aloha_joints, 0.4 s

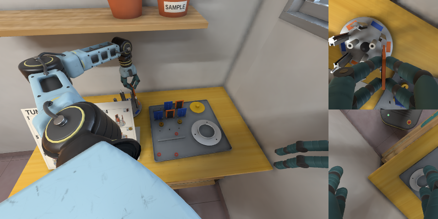R joints -46 147 64 111 -56 80 139, 402 -98 1161, 0 0 -100, -29 96 0, 112, tips 19 -66 131, 19 66 131, -19 66 131, -19 -66 131. L joints 103 100 -109 84 -92 83 -24, 337 620 989, 0 0 -100, 99 -14 0, 0, tips 19 9 130, 19 -8 131, -19 -8 130, -19 8 131. Torso joints 772. Base. Head 49 50. Camera 103 61 1468, 42 49 -77, 76 -65 0
[1.796, 1.745, -1.904, 1.465, -1.598, 1.455, -0.416, 0.00, 0.019, 0.009, 0.130, 0.019, -0.008, 0.131, -0.019, -0.008, 0.130, -0.019, 0.008, 0.131, -0.808, 2.558, 1.124, 1.929, -0.978, 1.397, 2.420, 1.00, 0.019, -0.066, 0.131, 0.019, 0.066, 0.131, -0.019, 0.066, 0.131, -0.019, -0.066, 0.131, 0.772, 0.000, 0.000, 0.000, 0.863, 0.871]

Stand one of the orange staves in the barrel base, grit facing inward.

[1.791, 1.743, -1.910, 1.463, -1.595, 1.444, -0.416, 0.00, 0.019, -0.003, 0.124, 0.019, 0.012, 0.120, -0.019, 0.009, 0.122, -0.019, -0.009, 0.121, -0.808, 2.558, 1.124, 1.929, -0.979, 1.397, 2.420, 1.00, 0.019, -0.066, 0.131, 0.019, 0.066, 0.131, -0.019, 0.066, 0.131, -0.019, -0.066, 0.131, 0.772, 0.000, 0.000, 0.000, 0.860, 0.870]
